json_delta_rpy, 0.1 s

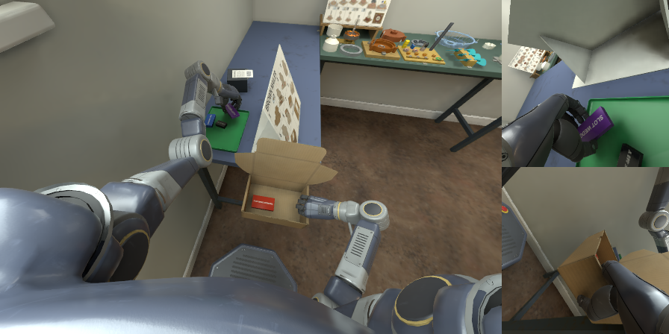R 356 -147 705, 39 25 -89, -20 96 18, 2, tips 17 39 122, 20 58 126, 4 56 127, -13 55 122, -28 59 108. L 726 237 839, 15 12 -98, -65 76 -1, 38, tips 16 -19 124, 21 -72 125, 4 -73 125, -12 -67 122, -28 -69 109. Base. Head 12 57. Camera 102 14 1357, 53 11 -84, 20 -98 0

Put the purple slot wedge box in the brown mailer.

{"right": {"grip": 0.00, "index": {"index_x": -0.1, "index_y": -1.0, "index_z": -1.0}}, "left": {"position": {"x": -2.8, "y": 0.3, "z": -0.2}, "rotation": {"roll": 0.0, "pitch": 0.1, "yaw": 0.5}, "grip": 0.24}}
